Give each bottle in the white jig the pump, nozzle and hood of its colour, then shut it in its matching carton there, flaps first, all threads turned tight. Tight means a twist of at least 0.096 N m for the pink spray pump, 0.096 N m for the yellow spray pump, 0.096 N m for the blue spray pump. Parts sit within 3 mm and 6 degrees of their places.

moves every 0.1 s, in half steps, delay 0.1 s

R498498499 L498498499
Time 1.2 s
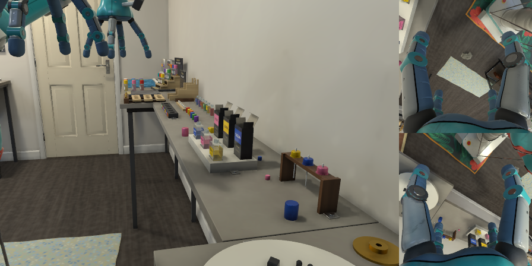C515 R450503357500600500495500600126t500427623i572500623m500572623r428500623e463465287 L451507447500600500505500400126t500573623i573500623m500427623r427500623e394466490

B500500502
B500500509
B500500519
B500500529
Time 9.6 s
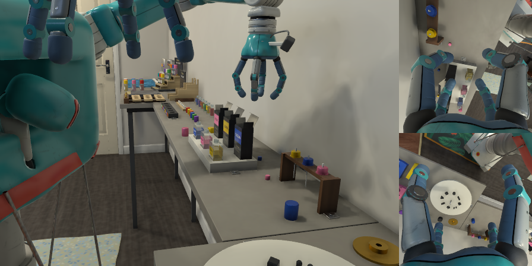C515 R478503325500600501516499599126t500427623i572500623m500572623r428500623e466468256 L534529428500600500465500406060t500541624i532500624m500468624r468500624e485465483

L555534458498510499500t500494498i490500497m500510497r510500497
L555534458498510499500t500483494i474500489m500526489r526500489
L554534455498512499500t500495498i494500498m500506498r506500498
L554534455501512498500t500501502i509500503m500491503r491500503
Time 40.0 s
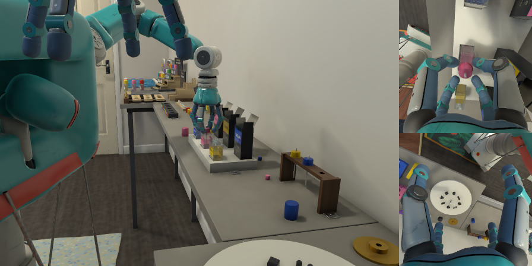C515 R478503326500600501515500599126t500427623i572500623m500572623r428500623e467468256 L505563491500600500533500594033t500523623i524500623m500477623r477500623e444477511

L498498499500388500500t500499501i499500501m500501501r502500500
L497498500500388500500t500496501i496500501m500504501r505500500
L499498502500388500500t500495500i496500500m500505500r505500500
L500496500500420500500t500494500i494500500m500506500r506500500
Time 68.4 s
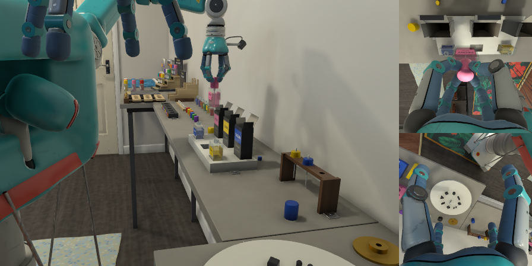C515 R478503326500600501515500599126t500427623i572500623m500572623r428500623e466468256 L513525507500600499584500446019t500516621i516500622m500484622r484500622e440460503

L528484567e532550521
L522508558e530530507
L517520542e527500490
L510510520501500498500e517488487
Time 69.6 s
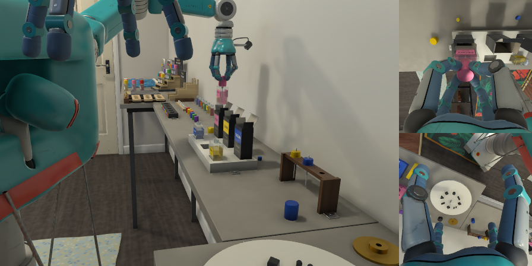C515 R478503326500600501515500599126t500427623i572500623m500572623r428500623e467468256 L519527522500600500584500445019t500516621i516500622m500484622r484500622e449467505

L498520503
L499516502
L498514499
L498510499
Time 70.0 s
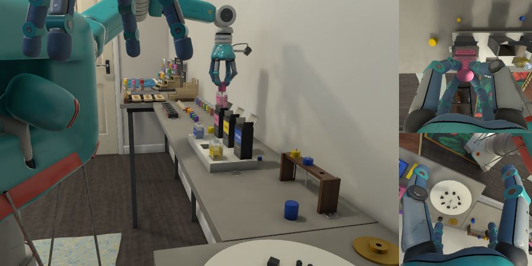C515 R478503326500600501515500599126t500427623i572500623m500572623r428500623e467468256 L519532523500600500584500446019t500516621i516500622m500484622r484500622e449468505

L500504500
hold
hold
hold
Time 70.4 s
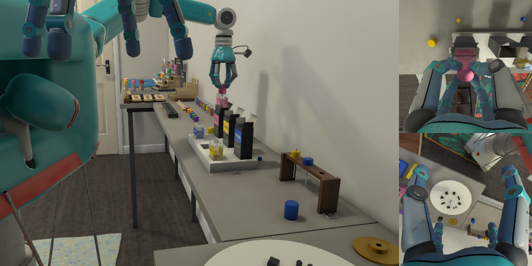C515 R478503326500600501515500599126t500427623i572500623m500572623r428500623e467468256 L519533523500600500584500446019t500516621i516500622m500484622r484500622e450468505

L497520500t500472479i461500465m500539465r539500465
L497544500t500476484i465501473m500535473r535501473
L498564499t500479487i468501477m500531478r532501478
L501568498t500481489i471501481m500529481r529501481
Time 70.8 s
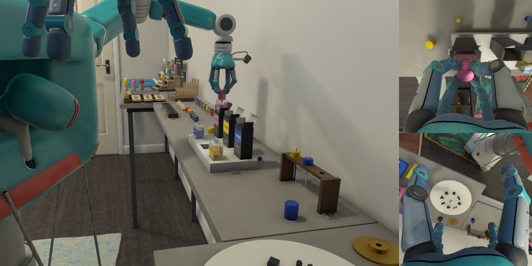C515 R478503326500600501515500599126t500427623i572500623m500572623r428500623e467468256 L519540523500600500584500446019t500516621i516500622m500484622r484500622e450469506

L501562498t500483490i473501483m500527483r527501483
L500548500t500487494i480501489m500520489r520501489
L498524499t500495498i492500497m500507497r508500497
Lt500501500i500500499m500499500r499500500
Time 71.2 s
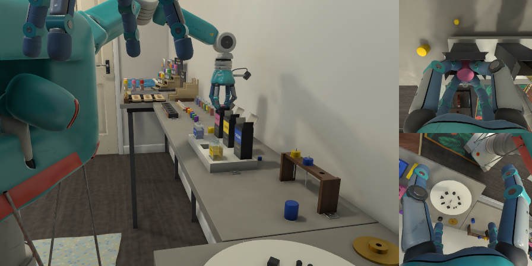C515 R478503326500600501515500599126t500427623i572500623m500572623r428500623e467468256 L519552523500600500584500446020t500517622i517500622m500484623r483500623e455470504

L500496500t500502500i501500500m500498500r498500500
L499498502t500503499i502500499m500498499r498500499
Lt500503499i503500499m500497499r497500499
Lt500503500m500497500
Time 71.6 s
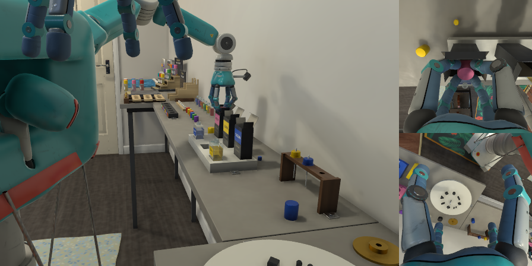C515 R478503326500600501515499599126t500427623i572500623m500572623r428500623e467468256 L519553522500600500584500446026t500520622i519500622m500481622r480500623e455470504

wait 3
Lt500502500
Lm500498500
L498496499
hold
hold
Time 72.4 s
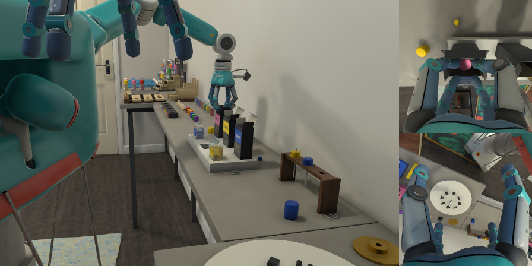C515 R478503326500600501515500599126t500427623i572500623m500572623r428500623e467468256 L519552522500600500584500446031t500522622i521500622m500478622r478500622e455470504

Lt500499500m500501500
Lm500501500
L497496500t500505501i507500501m500494501r493500501
L490486500t500509501i509500501m500491501r491500501
L486472499i508500501
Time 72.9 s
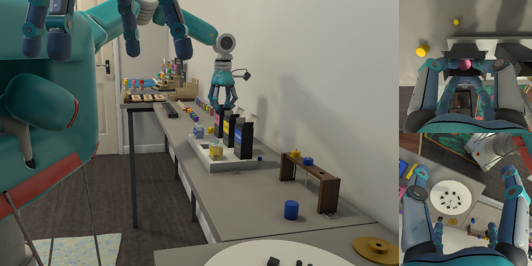C515 R478503326500600501515500599126t500427623i572500623m500572623r428500623e467468256 L519552522500600500584500446032t500523622i522500622m500477622r477500622e455470504

L487456498t500505501
L494446498i503500500
L507460507501500496500r499500500
L519482521503500490500
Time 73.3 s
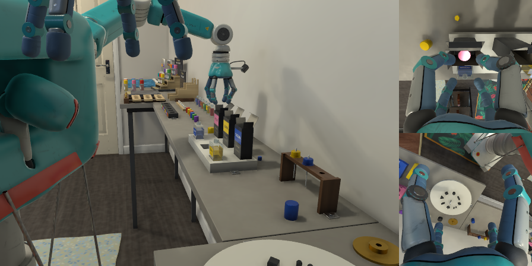C515 R478503326500600501515500599126t500427623i572500623m500572623r428500623e467468256 L517544522501600500584499446048t500531623i530500623m500470623r470500623e449472507

L530494534503500485500
L535498537504500481500
L527508527503498485500
L512524514t500496500i497500500m500504500r504500500
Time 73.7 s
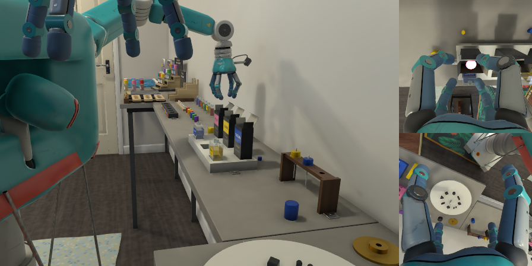C515 R478503326500600501515500599126t500427623i572500623m500572623r428500623e467468256 L523542528510599502584492446049t500531623i531500623m500469623r469500623e450471506

L505536504501500498500t500495500i496500500m500505500r505500500
L501540498t500495500i496500500m500505500r505500500
L497526493t500495500i496500500m500504500r504500500
L498508486t500497500i496500500m500503500r503500500
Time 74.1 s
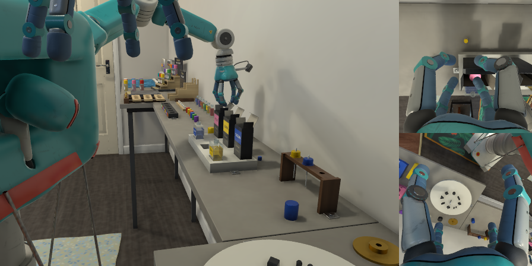C515 R478503326500600501515500599126t500427623i572500623m500572623r428500623e467468256 L525549530513599503584491446040t500527623i528500623m500473623r473500623e454471505

L498498482t500497499i496500499m500505499r505500499
L497498480t500494498i492500498m500510497r509500497
L497500480t500500501i499500500m500501500r500500501
L498502482t500502501i501500501m500498501r497500501
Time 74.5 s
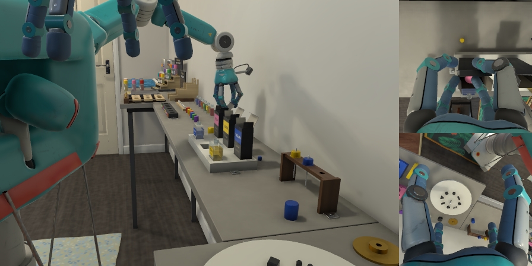C515 R478503326500600501515499599126t500427623i572500623m500572623r428500623e467468256 L525551526513599503583490446030t500522622i523500622m500478622r479500622e453471505

L500502490m500496501r496500501
Lt500501500
hold
L498494499
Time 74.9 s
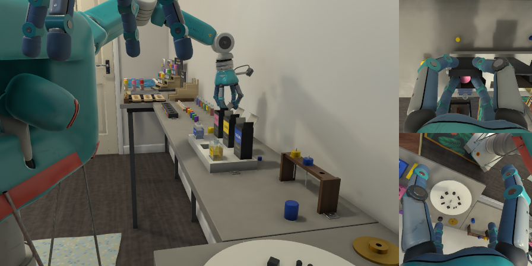C515 R478503325500600501515500599126t500427623i572500623m500572623r428500623e467468256 L525551524513599503584490446034t500524623i524500623m500477623r477500623e453471505

L498478499
L498464496503500500500
L499468487515500503500
L501480478527500507500
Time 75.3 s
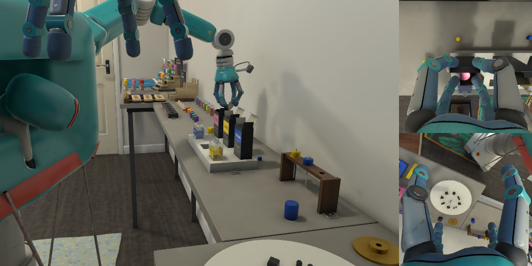C515 R478503326500600501515500599126t500427623i572500623m500572623r428500623e467468256 L525548524514599504583491446035t500524623i524500623m500476623r476500623e451470506

L506488472534500507500
L507492470537498507500e535456451
L504498474537498507500e540468452
L502506480534500507500e539480459
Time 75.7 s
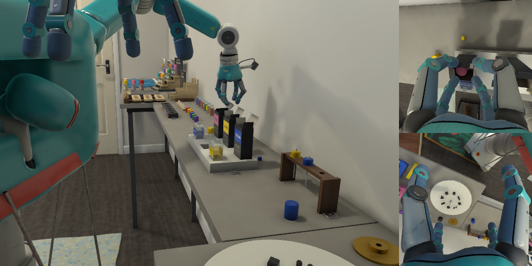C515 R478503325500600501515500599126t500427623i572500623m500572623r428500623e467468256 L527545519509596526584507446035t500524623i524500623m500476623r476500623e456462498

L501516488521500505500e527500483
L498524499e511516505
L493518520e495520516
L491504533
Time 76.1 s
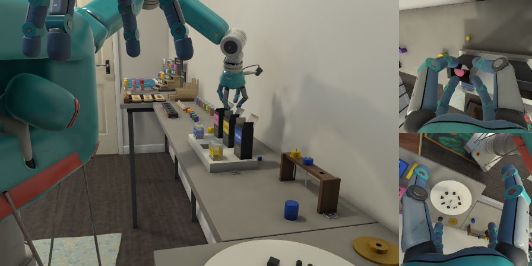C515 R478503325500600501515499599126t500427623i572500623m500572623r428500623e467468256 L527548516505591541583519448035t500524623i524500623m500476623r476500623e462461494

L491500536
L491502533497500498500
L494504523485500497500
L497502510472502494500
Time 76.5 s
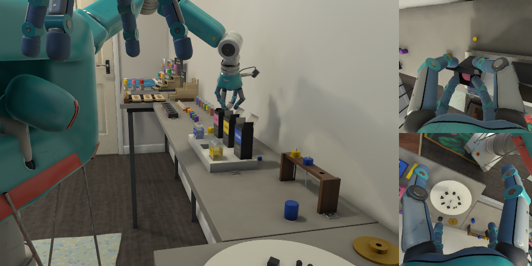C515 R478503325500600501515499599126t500427623i572500623m500572623r428500623e466468256 L525550523505591540583518448035t500524623i524500623m500476623r476500623e460464497

L498502503466502493500
L499502502464500491500
L500502500464500491500
L499502502466500493500
